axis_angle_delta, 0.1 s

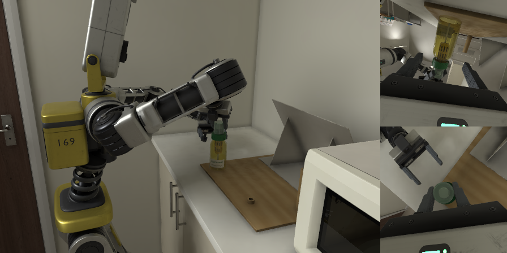R 482 14 1100, 43 38 -82, 67 -74 0, 41. L 509 104 1021, -31 -94 -14, 95 -31 0, 92. Base. Camera -68 -926 1428, 39 87 -30, 91 -41 1

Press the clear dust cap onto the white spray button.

right position: -0.1 0.0 -0.2; rotation: -0.53 0.85 0.03 0.8; gripper: 3.0
left position: 0.1 0.0 0.0; rotation: -0.28 0.87 -0.40 0.1
base: 0.0 0.0 0.0
